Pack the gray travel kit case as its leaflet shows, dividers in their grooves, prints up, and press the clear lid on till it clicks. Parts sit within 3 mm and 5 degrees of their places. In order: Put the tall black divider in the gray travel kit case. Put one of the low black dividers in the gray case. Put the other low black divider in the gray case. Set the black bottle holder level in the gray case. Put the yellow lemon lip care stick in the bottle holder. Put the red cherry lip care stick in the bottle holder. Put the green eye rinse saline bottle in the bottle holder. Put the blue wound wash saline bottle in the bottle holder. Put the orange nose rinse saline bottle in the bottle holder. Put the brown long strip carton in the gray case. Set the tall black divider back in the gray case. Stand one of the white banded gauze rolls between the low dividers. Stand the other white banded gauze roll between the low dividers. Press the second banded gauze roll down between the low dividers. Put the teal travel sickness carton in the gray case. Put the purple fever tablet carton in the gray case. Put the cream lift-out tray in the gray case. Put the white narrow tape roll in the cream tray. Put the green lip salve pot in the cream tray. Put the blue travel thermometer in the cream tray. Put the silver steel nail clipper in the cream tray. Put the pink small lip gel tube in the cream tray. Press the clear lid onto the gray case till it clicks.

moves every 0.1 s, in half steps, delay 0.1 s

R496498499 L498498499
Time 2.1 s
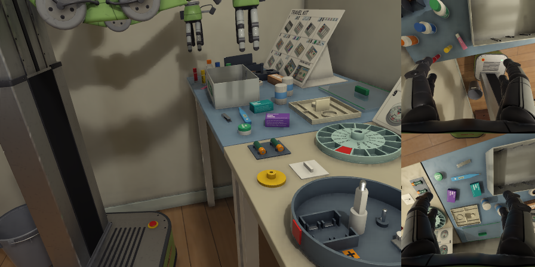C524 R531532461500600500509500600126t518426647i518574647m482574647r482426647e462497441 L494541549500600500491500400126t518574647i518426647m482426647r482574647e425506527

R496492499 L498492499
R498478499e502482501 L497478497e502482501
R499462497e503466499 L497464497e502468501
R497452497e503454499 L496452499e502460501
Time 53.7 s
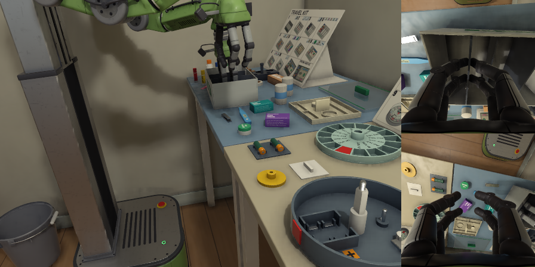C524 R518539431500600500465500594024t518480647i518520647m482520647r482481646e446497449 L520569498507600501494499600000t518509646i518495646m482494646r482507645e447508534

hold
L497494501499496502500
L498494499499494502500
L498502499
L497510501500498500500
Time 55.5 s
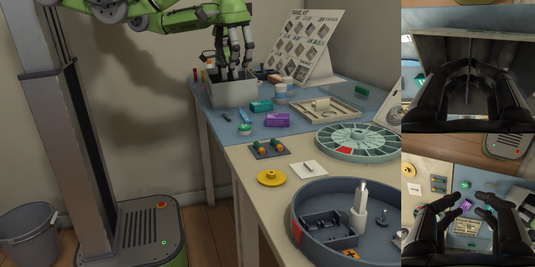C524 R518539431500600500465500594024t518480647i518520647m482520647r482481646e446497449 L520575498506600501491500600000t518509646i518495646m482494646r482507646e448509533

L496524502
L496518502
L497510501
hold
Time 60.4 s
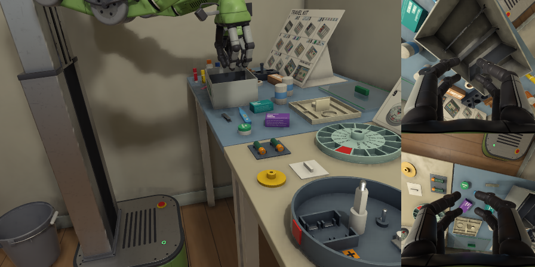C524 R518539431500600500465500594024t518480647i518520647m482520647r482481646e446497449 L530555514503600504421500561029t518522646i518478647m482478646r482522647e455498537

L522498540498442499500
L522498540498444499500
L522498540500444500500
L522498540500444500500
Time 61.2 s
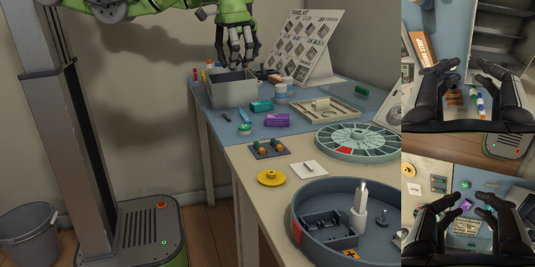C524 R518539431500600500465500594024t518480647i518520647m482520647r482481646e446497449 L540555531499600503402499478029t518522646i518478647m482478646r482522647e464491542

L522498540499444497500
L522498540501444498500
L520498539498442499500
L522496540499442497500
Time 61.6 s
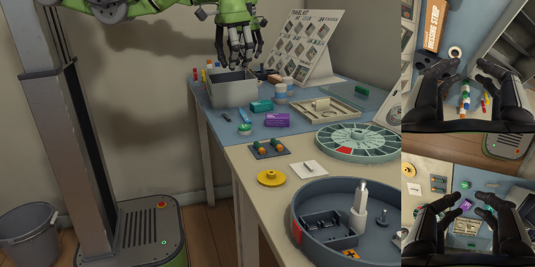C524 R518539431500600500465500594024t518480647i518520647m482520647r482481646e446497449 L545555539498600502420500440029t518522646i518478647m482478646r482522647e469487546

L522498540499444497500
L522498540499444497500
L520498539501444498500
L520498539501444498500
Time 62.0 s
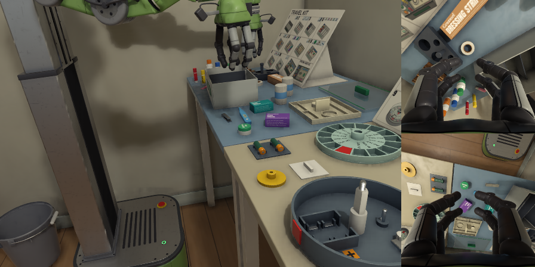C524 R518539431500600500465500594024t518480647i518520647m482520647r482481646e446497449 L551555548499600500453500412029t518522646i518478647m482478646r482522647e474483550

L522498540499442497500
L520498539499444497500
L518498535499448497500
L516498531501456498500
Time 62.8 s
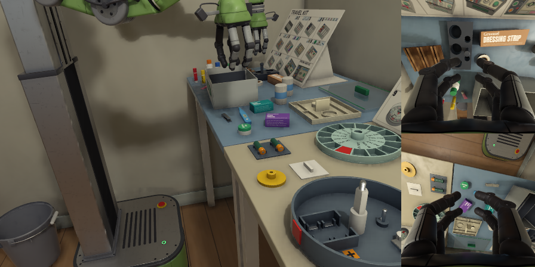C524 R518539431500600500465500594024t518480647i518520647m482520647r482481646e445497449 L558555560500600500515500401029t518522646i518478647m482478646r482522647e482476556

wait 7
L496498500
hold
hold
hold
hold
hold
hold
Re503498499 L497518501e503516502
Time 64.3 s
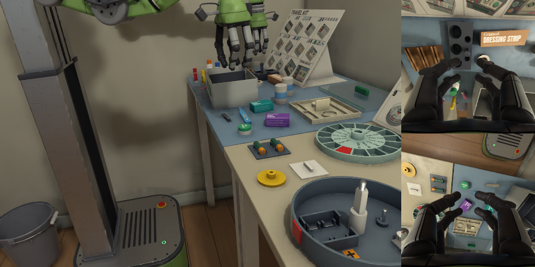C524 R518539431500600500465500594024t518480647i518520647m482520647r482481646e445497449 L558555560500600500515500401029t518522646i518478647m482478646r482522647e482476556

L496540502
L495548504498502499500
L498544503498502499500
L496538502
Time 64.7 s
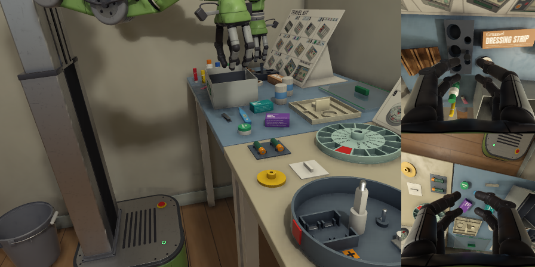C524 R518539431500600500465500594024t518480647i518520647m482520647r482481646e445497449 L558563561500600500514500401029t518522646i518478647m482478646r482522647e483480556

L496526502
L497512501
L497502501
hold
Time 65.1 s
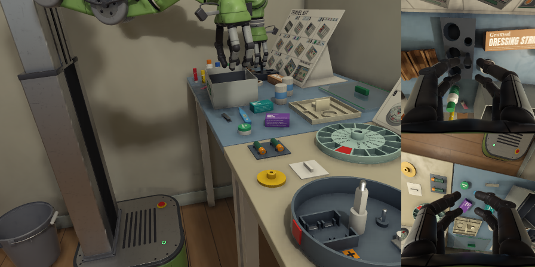C524 R518539431500600500465500594024t518480647i518520647m482520647r482481646e445497449 L558568561500600500514500401029t518522646i518478647m482478646r482522647e484481557

hold
Lt500496500i500505500m500505500r500494500
hold
Lt500496500i500505500r500494499
Lt500496500i500505500m500505500r500494499
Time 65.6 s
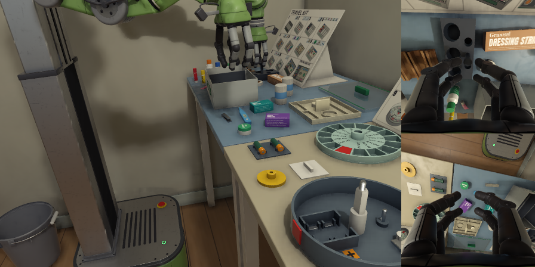C524 R518539431500600500465500594024t518480647i518520647m482520647r482481646e445497449 L558568561500600500514500401022t518519646i518481647m482482646r482518647e484481557

Lt500496500i500505500m500505500r500494500
Lt500496500i500505500m500505500
Lt500496500i500505500m500505500r500495500
Lt500498500i500501500m500505500r500495500
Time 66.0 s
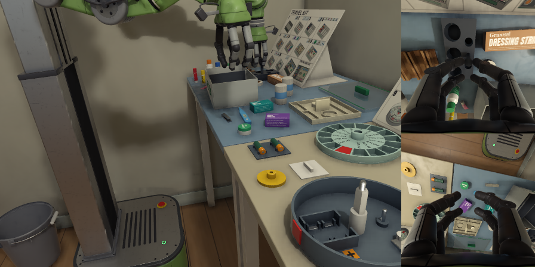C524 R518539431500600500465500594024t518480647i518520647m482520647r482481646e445497449 L558568561500600500514500401013t518515646i518486647m482487647r482512647e484481557

Lt500501500m500505500r500495500
Lm500505500r500495500
Lm500505500r500496500
Lt500496499i500506498m500504498r500496498
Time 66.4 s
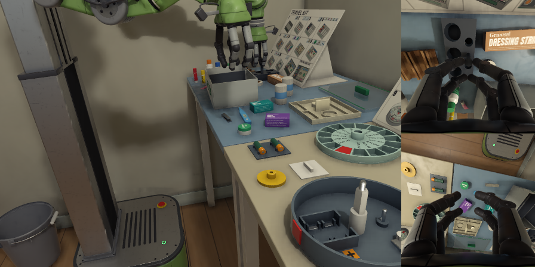C524 R518539431500600500465500594024t518480647i518520647m482520647r482481646e445497449 L558568561500600500514500401014t518515647i518486647m482492647r482506647e484481557

Lt500490496i500514494m500511494r500488493
Li500515494m500512493r500487493
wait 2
Re503498499 L494472498t500490496i500515494m500512494r500487494e488518500
L490444496m500513494e481516497
L484422492t500489496i500516493m500514493r500486493
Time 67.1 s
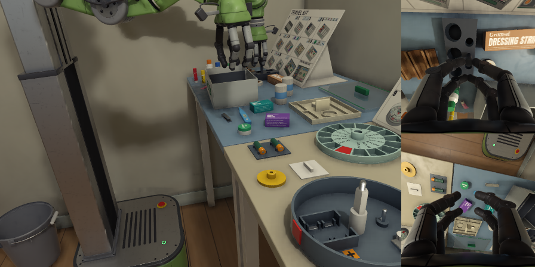C524 R518539431500600500465500594024t518480647i518520647m482520647r482481646e445497449 L558566561500600500514500401010t518514646i518488646m482494646r482505646e483483556

L479408489499502502500t500488495i500519491m500516492r500483491
L471408482t500486494i500521490m500518490r500481490
L464412475500502504500t500485493i500523488m500520489r500479488
L447434464500502504500
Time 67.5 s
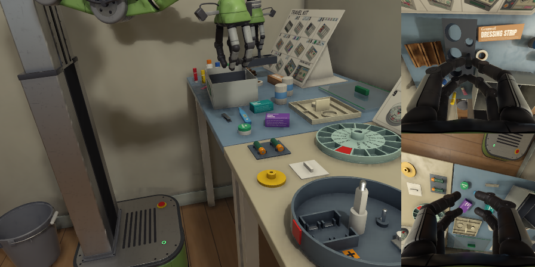C524 R518539431500600500465500594024t518480647i518520647m482520647r482481646e445496450 L554548558501600500513499401009t518513646i518488646m482494645r482504646e476481555

L432456454500504504500
L420478447500504504500i500523489
L415492444500504504500e437518479
L413500443498504506500
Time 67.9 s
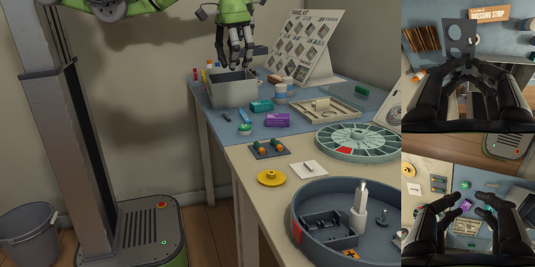C524 R518539431500600500465500594024t518480647i518520647m482520647r482481646e445496450 L541538549499600500511500401009t518513646i518488646m482494645r482504646e464481551

L417502445498504506500
L422508448498504506500
L431514452e453514489
Re503500499 L449518465500502504500e469524492
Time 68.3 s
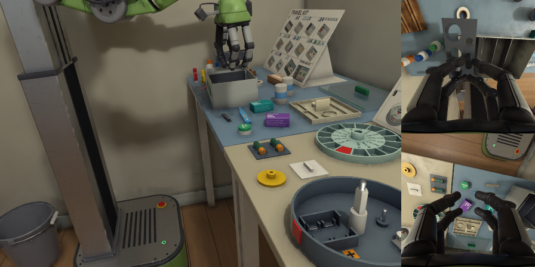C524 R518539431500600500465500594024t518480647i518520647m482520647r482481646e445496449 L524539537497600499507500400009t518513646i518488646m482494645r482504646e449484547

Re502498501 L466516479500502504500e484520495
L483510489
L494502498
hold
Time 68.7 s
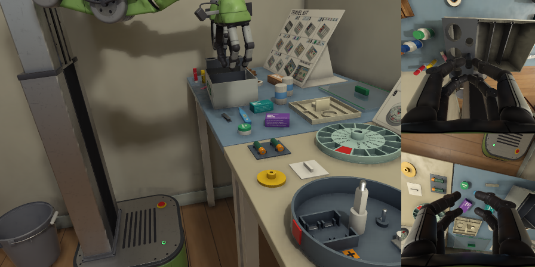C524 R518539431500600500465500594024t518480647i518520647m482520647r482481646e445496450 L516542531495600499506500400009t518513646i518488646m482494645r482504646e444488546

hold
hold
hold
hold
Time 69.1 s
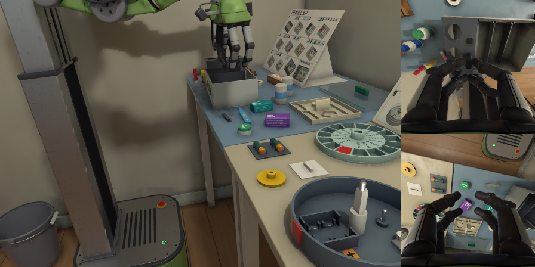C524 R518539431500600500465500594024t518480647i518520647m482520647r482481646e445496450 L516542531495600499506499400009t518513646i518488646m482494645r482504646e444488546

L498506499502502501500
L498512499
L498514499503500499500
L500512500503500499500
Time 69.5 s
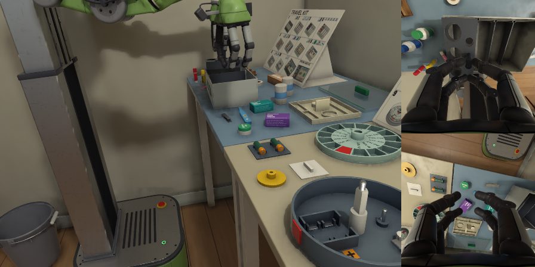C524 R518539431500600500465500594024t518480647i518520647m482520647r482481646e445496450 L516544531494600500506500400009t518513646i518488646m482494645r482504646e445489546

L503508499
L504504500
L501508503501500498500
L496514502500500496500
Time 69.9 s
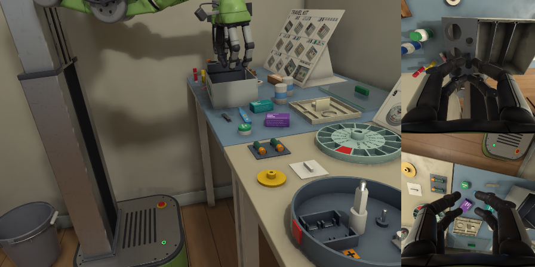C524 R518539431500600500465500594024t518480647i518520647m482520647r482481646e445496450 L517546531494600501506502400009t518513646i518488646m482494645r482504646e446490545

L491520504500500493500
L491526504501500491500
L492542502500500496500
L493556500
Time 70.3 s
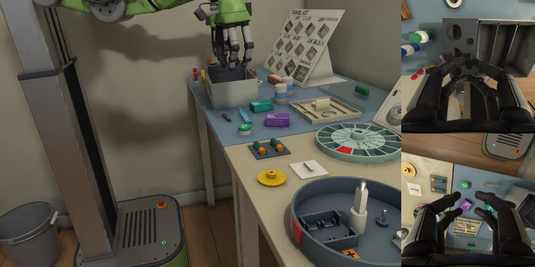C524 R517538431500600500465500594024t518480647i518520647m482520647r482481646e445496450 L517548531500600502506502400009t518512645i518487646m482494645r482504646e442492546

L494568498
L494558498
L491542499t500494498i500516492m500521489
L489540498r500482490
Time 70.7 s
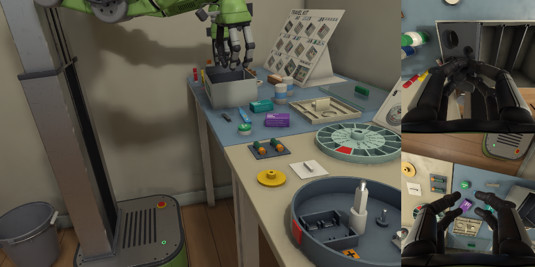C524 R518539432500600500465500593024t518480647i518520647m482520647r482481646e446496450 L517558532500600502506502400000t518503641i518494644m482492646r482502644e441497546

L490536494t500507506i500497502m500505500r500504504
Lt500507507i500497502
Lt500507506
Lt500506506
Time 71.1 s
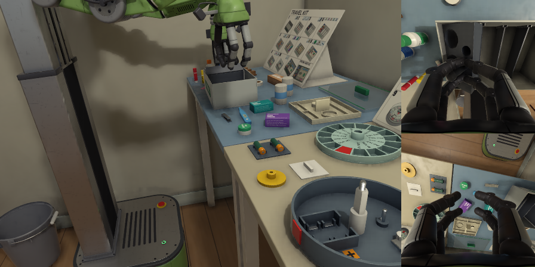C524 R517538432500600500465500594024t518480647i518520647m482520647r482481646e446496450 L517559532501600501506501400000t518499641i518486647m482488649r482497642e442497546

L490530494t500508505i500509497m500511496r500505503
L492526495502500501500t500502502i500518493m500520491r500496499
L493520496t500497498i500527487m500529485r500489494
L495514497t500496498i500527487m500530484r500487493
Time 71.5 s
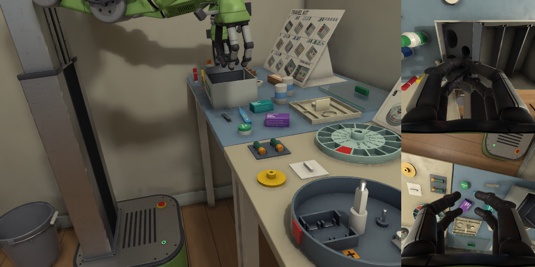C524 R517538432500600500465500594024t518480647i518520647m482520647r482481646e446496449 L517559532500600501506501400000t518497641i518485647m482488649r482497642e442497546

L498510496t500497499i500524489m500528486r500488494
L498504496501500498500t500501501i500517493m500522490r500493498
L499500497t500505503i500511496m500515494r500499501
L503496499499500497500
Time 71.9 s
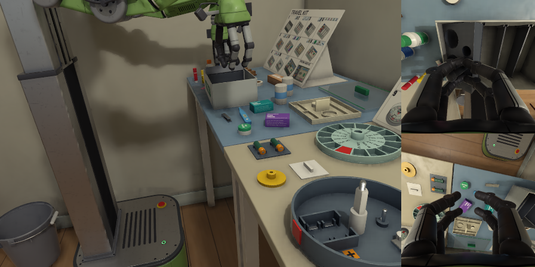C524 R518539431500600500465500594024t518480647i518520647m482520647r482481646e446496449 L517559533500600501506501400000t518497642i518488647m482489648r482498642e442497546

L504490500t500503502i500512495m500516493r500497499
L504486500t500501501i500513494m500518492r500495498
L506486502t500499500i500514494m500518491r500492497
L503490502t500497499i500515493m500520490r500491496
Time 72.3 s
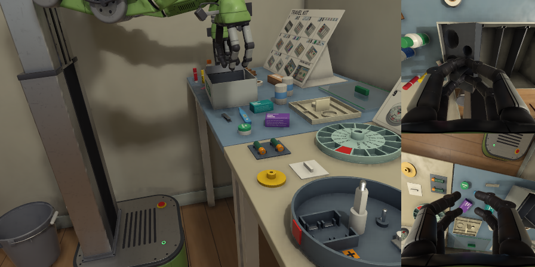C524 R518539431500600500465500594024t518480647i518520647m482520647r482481646e446496449 L518558532500600501506501400000t519501643i518489647m482490648r482500644e442496547

Li500516493m500521490r500490496
Lt500496498i500517492m500522489r500489495
Lt500495498i500518491m500523488r500487494
Lt500494497i500519490m500525487r500486493
Lt500493497i500520489m500526486r500485492
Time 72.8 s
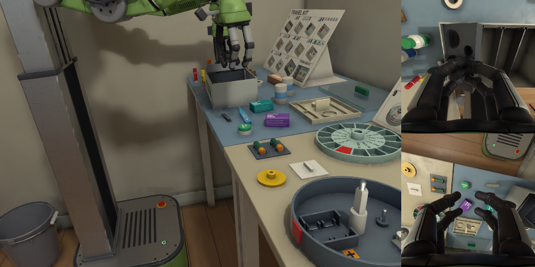C524 R518539431500600500465500594024t518480647i518520647m482520647r482481646e445496449 L519557533500600501506501400000t519500643i518490647m482491648r482499643e442496547

Lt500492496i500522488m500527485r500484491
Lm500528485r500483491
Lt500492496
hold
hold
Lm500528484
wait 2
L497502501
L497504501
L499506502
L500506500
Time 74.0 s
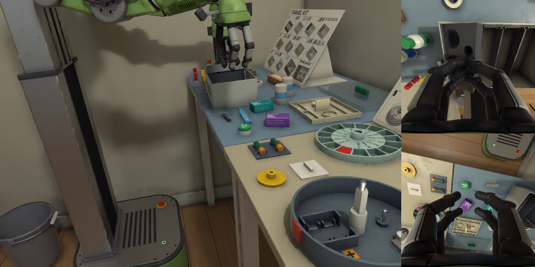C524 R518539431500600500465500594024t518480647i518520647m482520647r482481646e445496449 L518557533500600501506501400000t519500643i518490647m482491648r482499643e442496547

hold
hold
hold
Li500496500m500496500
hold
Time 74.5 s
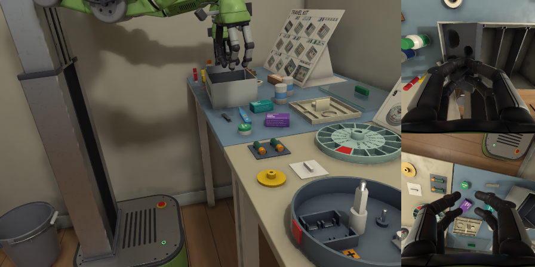C524 R518539431500600500465500594024t518480647i518520647m482520647r482481646e445496449 L518558533500600501506501400000t519500643i518490647m482491648r482499643e442496546

Li500496499m500496499r500484491
Li500496499m500496499
Li500496499m500496499
Li500496499m500496499
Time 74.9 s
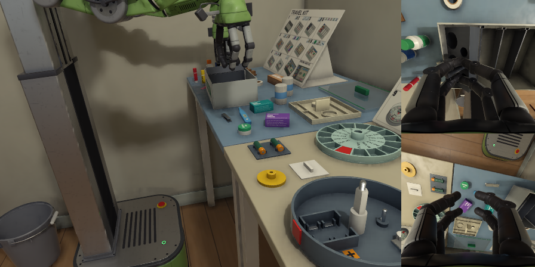C524 R518539431500600500465500594024t518480647i518520647m482520647r482481646e445496449 L519558533501600501506501400000t519494640i518482647m482479650r482488638e442496546

Li500496499m500496499
L497500501i500494500m500496499
Li500494500m500496499
Li500493501m500496499
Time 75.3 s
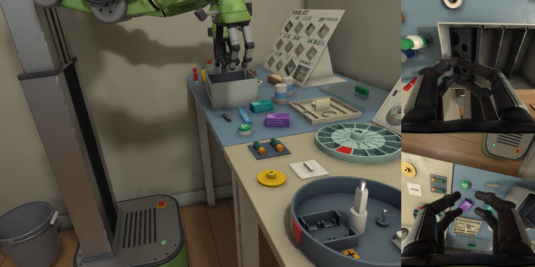C524 R518539431500600500465500594024t518480647i518520647m482520647r482481646e445496449 L519558533501600501506501400000t519492639i518477646m482473649r482483635e442496547

Li500494501m500496499
Li500496500m500498499
L496496502500502500500t500517507i500514500m500515499r500519509
L498486503499510497500t500528507i500509499m500510499r500538512
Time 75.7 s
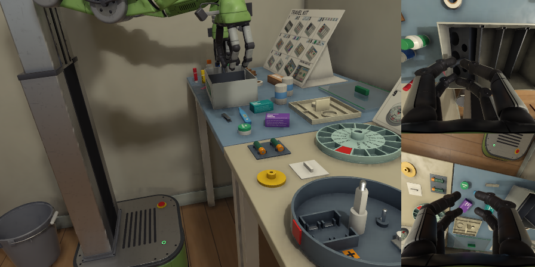C524 R518539431500600500465500594024t518480647i518520647m482520647r482481646e445496449 L519558533501600501506501400007t519492639i518470647m482469648r482483634e442496546

L498476506498520492500t500527506i500505500m500506499r500537511
L497482508497534486500
L495494511497548482500
L496500514496554481500r500504500
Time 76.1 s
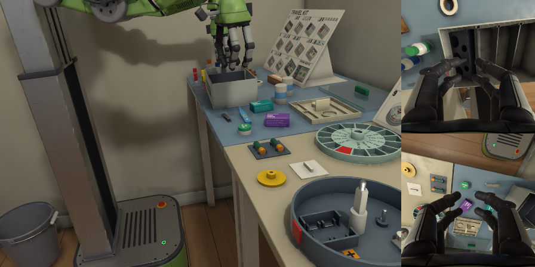C524 R518539431500600500465500594024t518480647i518520647m482520647r482481646e445496449 L519555533506600499490500400027t519521647i518478647m482478647r482519647e439497548

L496500514493554481500
L497502512491554480500
L499502513490554482500
L498502515486554484500
